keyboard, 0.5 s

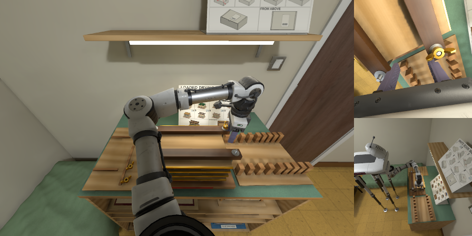R 238 406 385, -1 100 1, 24 -1 97, 61. Base. Head 0 39. Camera 613, 0 63 78, 100 0 0

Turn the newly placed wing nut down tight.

> a10 r1 w38 q16 x1
